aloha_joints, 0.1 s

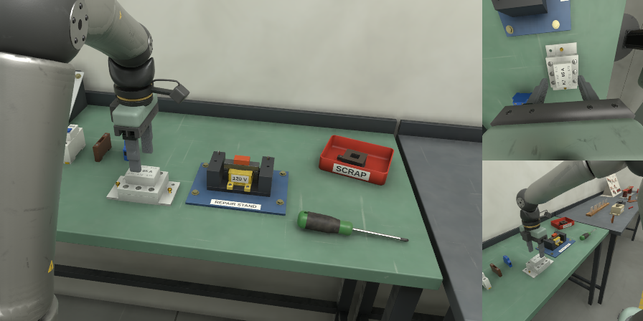R joints 19 17 25 101 -8 63 -81, 518 12 86, 0 0 -100, -100 0 0, 60. Torso joints 416. Camera -161 -262 535, 84 9 -54, 14 -99 4
[0.339, 0.303, 0.442, 1.770, -0.146, 1.101, -1.416, 0.54, 0.416]

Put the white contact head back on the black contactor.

[0.337, 0.314, 0.439, 1.791, -0.153, 1.071, -1.410, 0.54, 0.416]
